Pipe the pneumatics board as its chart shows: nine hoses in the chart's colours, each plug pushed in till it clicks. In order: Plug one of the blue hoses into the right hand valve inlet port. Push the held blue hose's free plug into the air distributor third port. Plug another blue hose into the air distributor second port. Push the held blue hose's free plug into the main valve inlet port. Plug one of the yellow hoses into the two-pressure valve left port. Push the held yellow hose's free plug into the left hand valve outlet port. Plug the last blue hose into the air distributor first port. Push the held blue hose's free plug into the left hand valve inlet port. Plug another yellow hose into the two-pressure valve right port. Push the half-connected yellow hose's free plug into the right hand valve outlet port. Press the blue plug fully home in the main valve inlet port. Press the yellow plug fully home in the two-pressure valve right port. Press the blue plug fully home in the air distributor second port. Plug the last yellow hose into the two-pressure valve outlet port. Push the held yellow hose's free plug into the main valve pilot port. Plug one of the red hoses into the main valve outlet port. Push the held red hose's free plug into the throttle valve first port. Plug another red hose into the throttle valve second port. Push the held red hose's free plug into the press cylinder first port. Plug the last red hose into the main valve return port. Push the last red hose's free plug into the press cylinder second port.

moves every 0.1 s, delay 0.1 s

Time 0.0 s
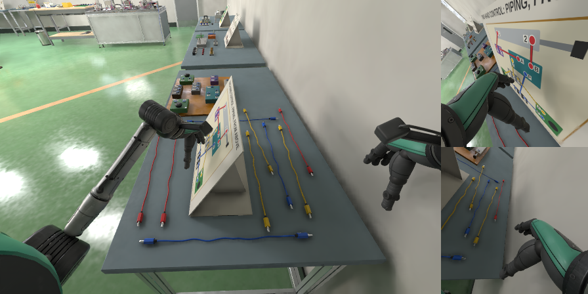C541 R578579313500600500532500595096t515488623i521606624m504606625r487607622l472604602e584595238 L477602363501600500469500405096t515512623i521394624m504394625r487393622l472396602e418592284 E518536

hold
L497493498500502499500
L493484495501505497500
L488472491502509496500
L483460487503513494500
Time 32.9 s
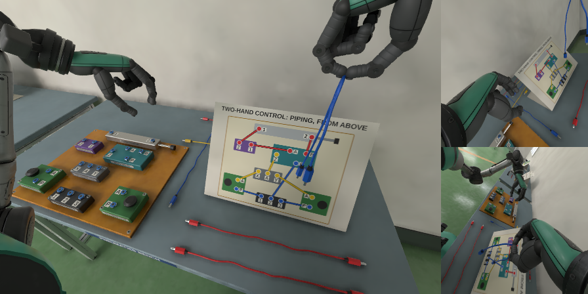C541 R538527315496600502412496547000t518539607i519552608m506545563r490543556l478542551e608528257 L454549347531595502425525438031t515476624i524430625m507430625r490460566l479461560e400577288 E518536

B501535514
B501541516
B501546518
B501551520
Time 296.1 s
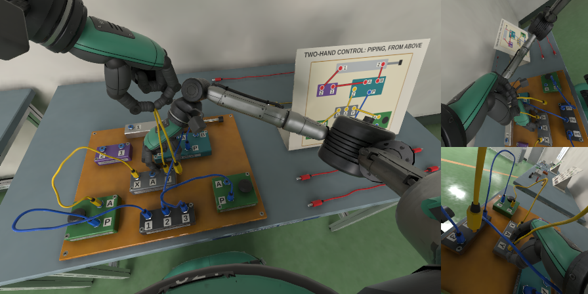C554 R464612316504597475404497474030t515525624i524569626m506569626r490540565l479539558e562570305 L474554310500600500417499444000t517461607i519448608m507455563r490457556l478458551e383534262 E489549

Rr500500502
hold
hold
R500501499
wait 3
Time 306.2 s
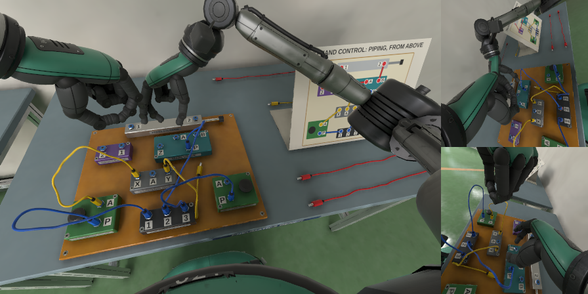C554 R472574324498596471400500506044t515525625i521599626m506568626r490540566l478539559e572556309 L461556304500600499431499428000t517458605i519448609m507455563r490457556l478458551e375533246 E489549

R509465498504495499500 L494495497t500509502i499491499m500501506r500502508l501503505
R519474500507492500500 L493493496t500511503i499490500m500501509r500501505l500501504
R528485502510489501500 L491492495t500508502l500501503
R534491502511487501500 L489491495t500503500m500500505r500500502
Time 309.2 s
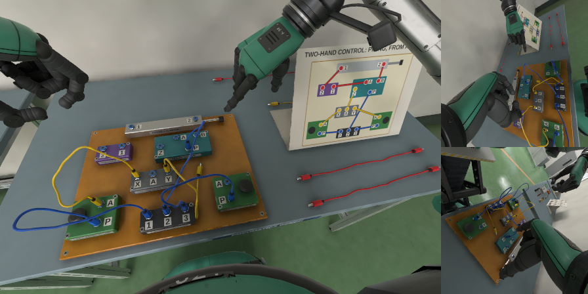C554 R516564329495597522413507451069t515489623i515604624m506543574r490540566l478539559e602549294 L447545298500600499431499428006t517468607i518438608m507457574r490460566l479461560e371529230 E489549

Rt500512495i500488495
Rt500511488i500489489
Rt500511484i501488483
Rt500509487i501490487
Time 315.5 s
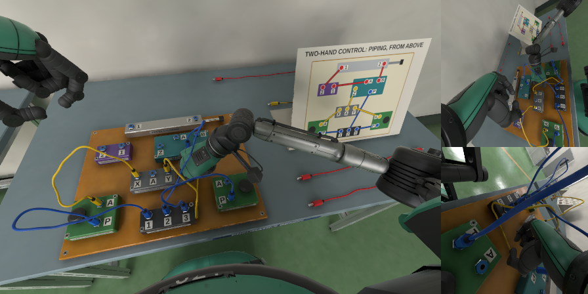C554 R484621312490597520412501452007t518531606i518563608m506543574r490540566l479539559e588575290 L447545298500600499431499428006t517468607i518438608m507457574r490460566l479461560e371530230 E489549

hold
hold
R500501499
R500504499
R500506499
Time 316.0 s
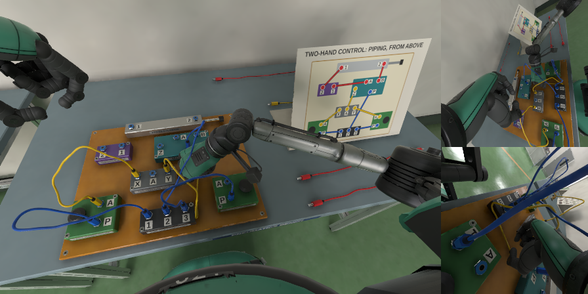C554 R484621312490597520412501452007t518531606i518563608m506543574r490540566l479539559e588575290 L447545298500600499431499428006t517468607i518438608m507457574r490460566l479461560e371529230 E489549

R499507499
R499508498500501500500
R499509498
R499507499
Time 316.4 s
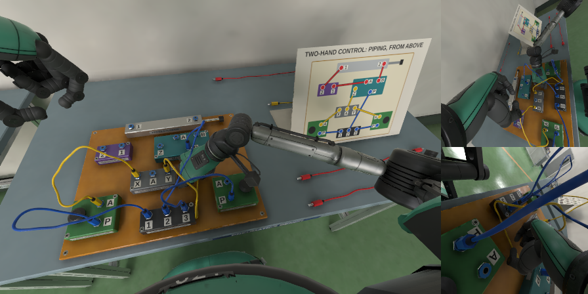C554 R483624311490597520412501453007t518531606i518563608m506543574r490540566l479539559e588576290 L447545298500600499431499428006t517468607i518438608m507457574r490460566l479461560e371529230 E489549

R500505499
hold
hold
R500500500500500499500
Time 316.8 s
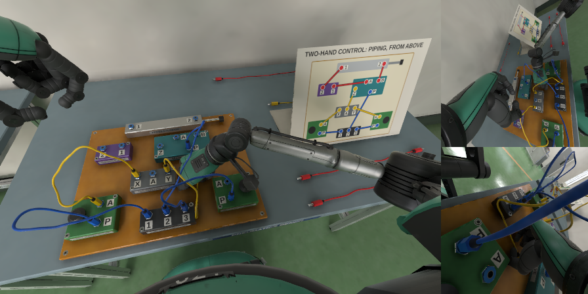C554 R483627311490597520412501453007t518531606i518563607m506543574r490540566l479539559e587576289 L447545298500600499431499428006t517468607i518438608m507457574r490460566l479461560e371529230 E489549

hold
hold
Rt500502500i500498500
Rt500505500i500496500
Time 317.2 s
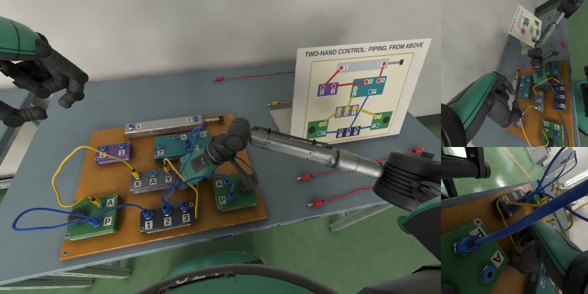C554 R483627311491598520412502453007t518531606i518562607m506543574r490540566l479539559e587576289 L447545298500600499431499428006t517468607i518438608m507457574r490460566l479461560e371529230 E489549

R500501500
Ri501496500
Ri500496501
Rt500501500i500496501
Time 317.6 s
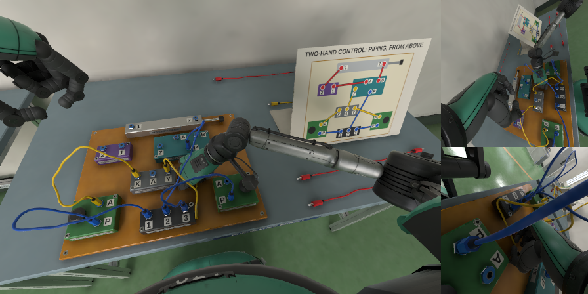C554 R483627311491597520412502453000t518536606i519558607m506543574r490540566l479539559e587577289 L447545298500600499431499428006t517468607i518438608m507457574r490460566l479461560e371529230 E489549

Rt500502500i500496500
Rt500503500i501495500
hold
Rt500504500i500496500
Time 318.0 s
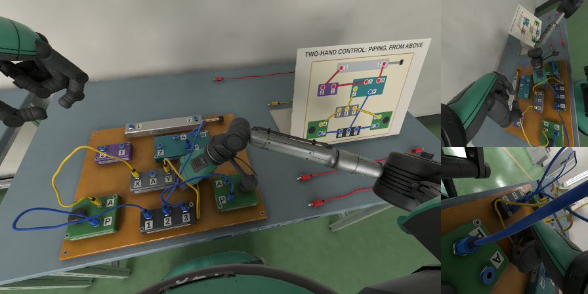C554 R483626311491597520412502453000t517537607i519554608m507543574r490540566l479539559e587577289 L447545298500600499431499428006t517468607i518438608m507457574r490460566l479461560e371529230 E489549

Ri500495499
Rt500505499
Rt501502498i501498499
Rt501505497i501495497m500500498r500501498l500500499
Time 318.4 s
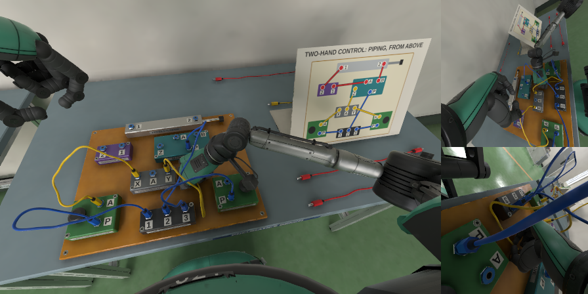C554 R483626311491597520412502453000t517539607i519553608m507543574r490540566l479539559e587577289 L447545298500600499431499428006t517468607i518438608m507457574r490460566l479461560e371529231 E489549

Rt501507496i501493496m500500497r500500497l500500497
Rm500500497r500500497
Rt501507496m500500497r500500497
Rm500500497r500500497l501501498
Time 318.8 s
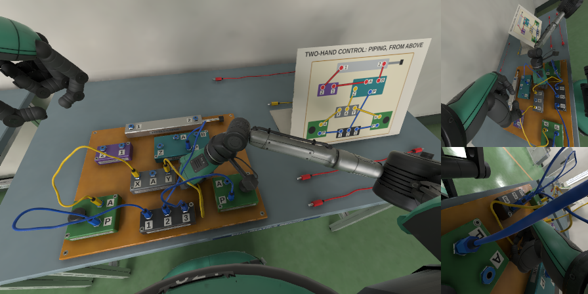C554 R483627311491597520412502453000t518539607i519552608m507543571r490540563l479539556e587577289 L447545298500600499431499428006t517468607i518438608m507457574r490460566l479461560e371529230 E489549

Rm500500497l501501498
R501499501m500500497r500500497l501501498
R502497501m500500497l500500498
R501494501m500500497r500501497l500500498
R501490500t501505498i501496498m500500497l500500498
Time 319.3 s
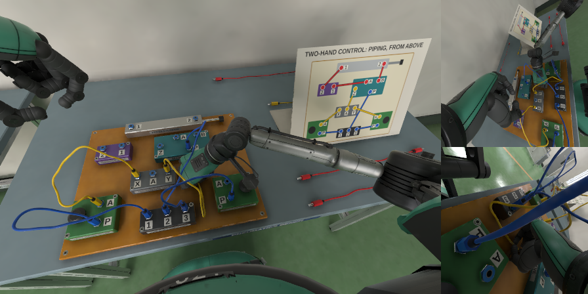C554 R483626311491598520412502453000t518539607i519552608m507544567r490540559l479541554e587576289 L447545298500600499431499428006t517468607i518438608m507457574r490460566l479461560e371529230 E489549

R501488500t500503498i500497499m500501498l500501499
R502489501m500501500r499502500
R502491501m500500502r499501501l500500501
R501493501i501497498
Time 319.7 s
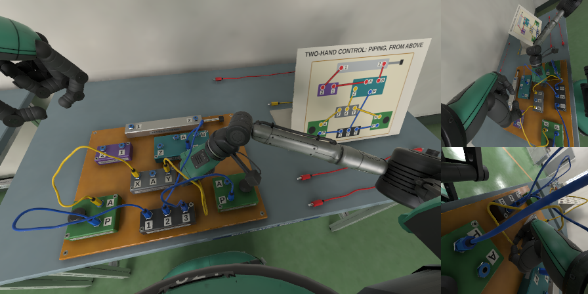C554 R484622311491597520412502453000t517538607i519552608m507544564r490541557l479541552e588575290 L447545298500600499431499428006t517468607i518438608m507457574r490460566l479461560e371529230 E489549

R500496501r500500501l500499501
R500498500r500500501
hold
Rl501500501
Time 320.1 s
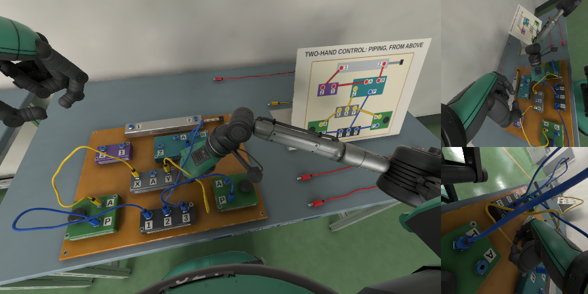C554 R484620311491597520412502453000t518538607i520552608m507544566r490542559l478540553e588574291 L447545298500600499431499428006t517468607i518438608m507457574r490460566l479461560e371529230 E489549

hold
R503499501
R506497503
R511494504
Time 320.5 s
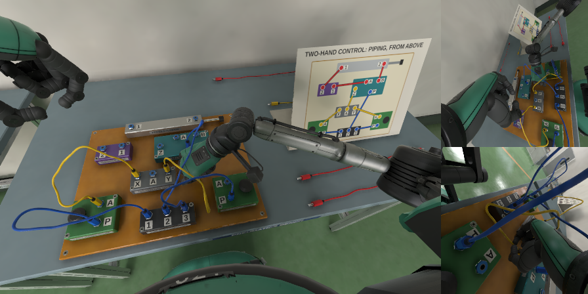C554 R485620312491597520412502453000t518538607i520552608m507544566r490542559l479540554e589574290 L447545298500600499431499428006t517468607i518438608m507457574r490460566l479461560e371529230 E489549

R515492505
R517491506
R517491506501501499500
R517491507
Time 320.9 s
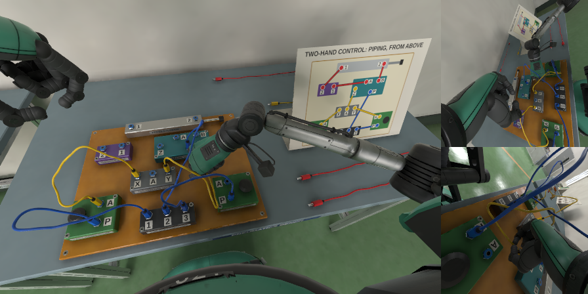C554 R491617314491597520412502453000t518538607i520552608m507544566r490542559l479540554e593571289 L447545298500600499431499428006t517468607i518438608m507457574r490460566l479461560e371529230 E489549

R517491507
R517491507500500499500
R517491507
R517491507500500499500
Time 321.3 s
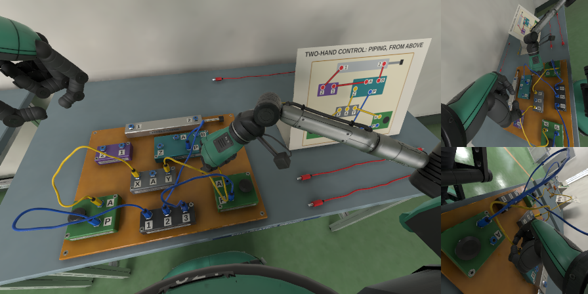C554 R498613317493597522411504454000t518538607i520552608m507544566r490542559l479540554e599567288 L447545298500600499431499428006t517468607i518438608m507457574r490460566l479461560e371529230 E489549

R517491506500501499500
R516490506
R516490506500501499500
R516488505500503499500
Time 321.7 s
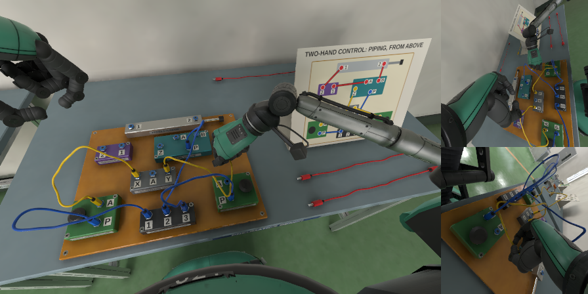C554 R506609320494597522411505455000t518538607i520552608m507544566r490542559l479540554e603563286 L447545298500600499431499428006t517468607i518438608m507457574r490460566l479461560e371529230 E489549

R515484503499505499500
R514481502498506500500
R513480501497507500500
R513479501497508500500
